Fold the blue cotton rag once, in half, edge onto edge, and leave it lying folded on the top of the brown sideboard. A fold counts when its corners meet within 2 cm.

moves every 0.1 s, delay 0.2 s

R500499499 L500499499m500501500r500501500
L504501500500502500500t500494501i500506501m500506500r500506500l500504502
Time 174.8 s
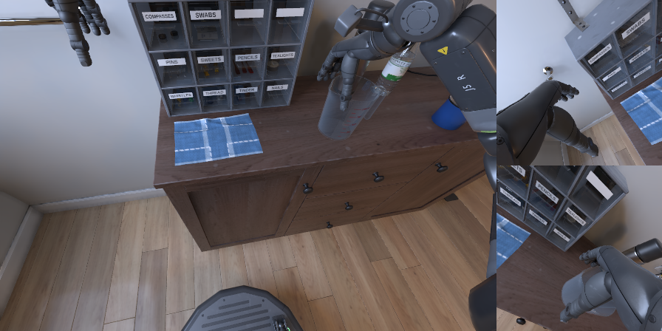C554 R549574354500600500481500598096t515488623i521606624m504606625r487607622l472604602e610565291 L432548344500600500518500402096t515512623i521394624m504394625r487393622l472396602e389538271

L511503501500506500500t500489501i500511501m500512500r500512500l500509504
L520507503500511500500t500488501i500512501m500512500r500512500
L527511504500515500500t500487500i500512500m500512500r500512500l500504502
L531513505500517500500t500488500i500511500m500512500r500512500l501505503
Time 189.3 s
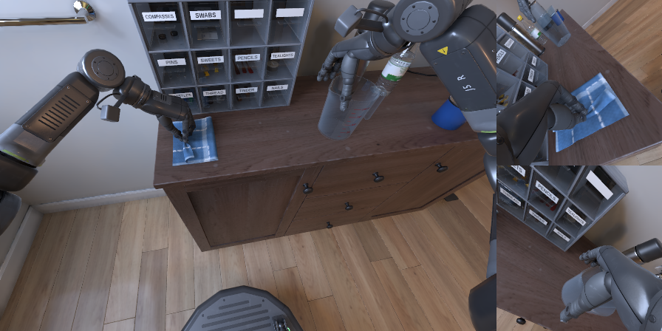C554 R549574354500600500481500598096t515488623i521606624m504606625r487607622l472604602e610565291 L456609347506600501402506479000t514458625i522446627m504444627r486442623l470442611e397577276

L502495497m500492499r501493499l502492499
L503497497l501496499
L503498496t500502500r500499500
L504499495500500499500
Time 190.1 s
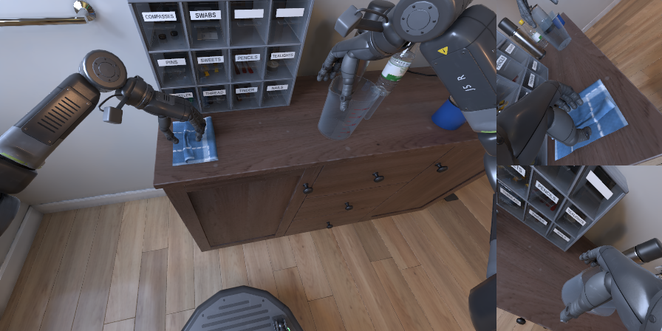C554 R549574354500600500481500598096t515488623i521606624m504606625r487607622l472604602e610565291 L460608344507600502403508479044t515483624i521424626m504424625r488423622l473421609e397578276

L501502497
L501502497
hold
hold
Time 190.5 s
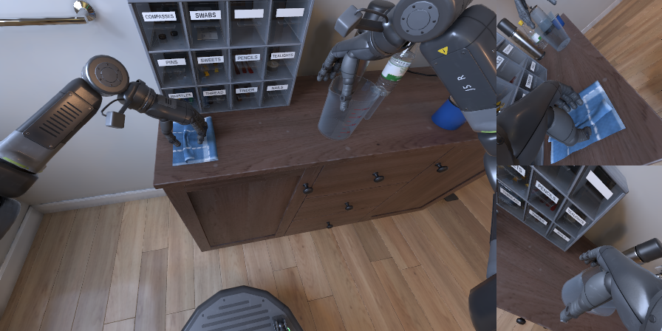C554 R549574354500600500481500598096t515488623i521606624m504606625r487607622l472604602e610565291 L461609343508600502403508479044t515483624i521424626m504424625r488423622l472421609e396579275

hold
L500498493500499499500
L501498486500497499500
L502499481500496500500e486501489
L502501479500496500500
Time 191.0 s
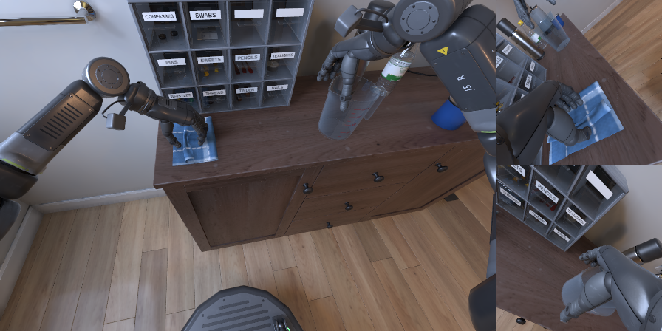C554 R549574354500600500481500598096t515488623i521606624m504606625r487607622l472604602e610565291 L461609342509600502403509478044t515483624i521424626m504424625r488423622l472421609e395579274

L502503483500497500500
L501505489500498500500t500497500i500504500m500503500r500503500l500503500
L499503494t500495500i500506500m500505500r500505500l500505500
L497501497i500506500m500505500r500505500l500505500
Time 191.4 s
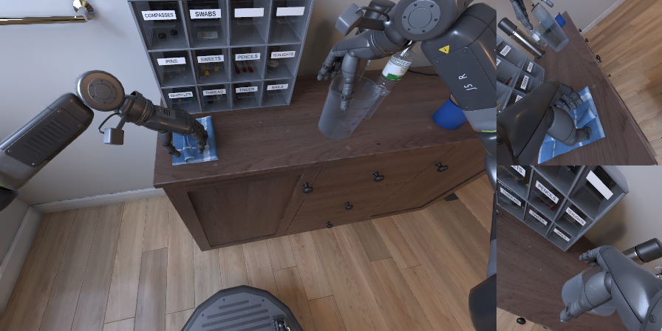C554 R549573354500600500481500598096t515488623i521606624m504606625r487607622l472604602e610565291 L462610334508600502404509472044t515483624i521424626m504424625r488423622l473421609e389581268

L497500498500500501500t501496500i500506500m500505500r500505500l500505500
L497500499t501496500i500506500m500505500r500505500l500505500
L497499499t501497500i500506500m500505500r500505500l500505500
L497499498t500496500i500506500m500505500r500505500l500505500
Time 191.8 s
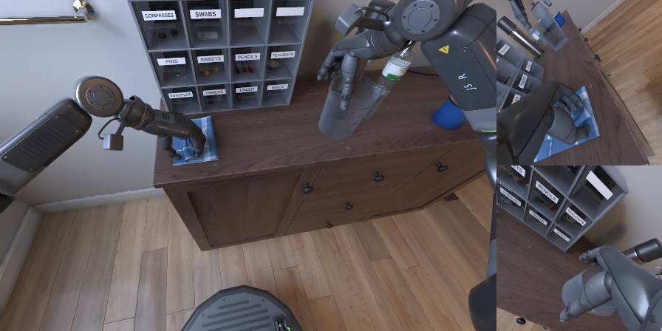C554 R549573354500600500481500598096t515488623i521606624m504606625r487607622l472604602e610565291 L461611333508600502404508472033t514478624i521431626m504429625r488429622l472427609e389581268

L497499498500500500500t500496500i500507500m500505500r500505500l500505500
L497499498t500496500i500507500m500505500r500505500l500505500
L497499498500500501500t500496500i500507499m500505500r500505500l500505500
L497498498t500496500i500507499m500505500r500505500l500505500
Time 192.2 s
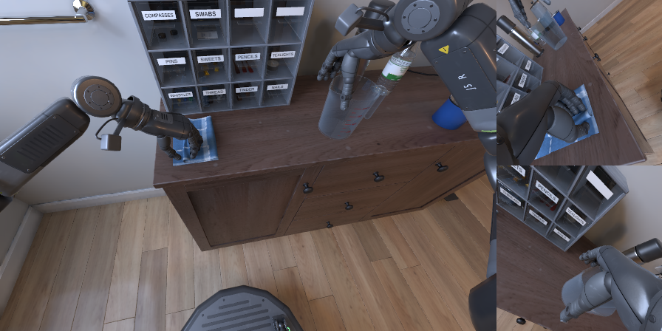C554 R549573354500600500481500598096t515488623i521606624m504606625r487607622l472604602e610565291 L460611333507600502404507472021t515473624i521439626m504436625r488435622l472433609e388580267

L497498499t500496500i500506500m500505500r500505500l500505500
L497498499t500496500i500505500m500506500r500505500l500505500
L497498498t500496500i500506499m500506500r500505500l500505500
L497498498500500501500t500495500m500506499r500505500l500505500
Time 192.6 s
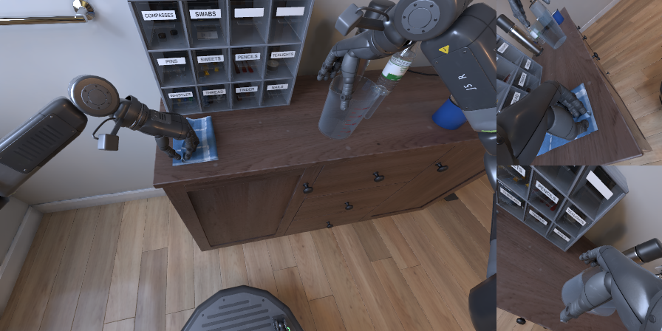C554 R549573354500600500481500598096t515488623i521606624m504606625r487607622l472604602e610565291 L459610332506600502404507472008t515468624i521448626m504443626r488442622l472441609e388580267

L497498498t500495500i500503499m500506500r500506500l501506500
L497498498t500494500m500505500r500506500l501506500
L498495498t500493500m500504500r500505500
L498492499t500492499l500503500
